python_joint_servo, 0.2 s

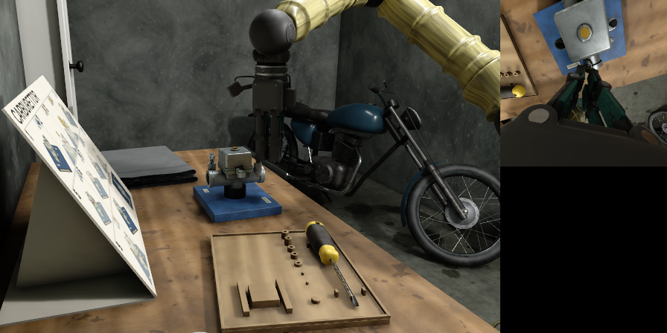R joints 143 43 44 116 121 73 72, 638 -216 937, 0 -1 -100, -34 -94 1, 8. Torso joints 449. Camera 746 655 1164, -8 -96 -28, -100 8 1
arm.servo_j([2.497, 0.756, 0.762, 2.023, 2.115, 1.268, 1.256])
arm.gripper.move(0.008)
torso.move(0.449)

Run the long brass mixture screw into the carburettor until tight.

arm.servo_j([2.491, 0.775, 0.774, 2.027, 2.107, 1.275, 1.178])
arm.gripper.move(0.023)
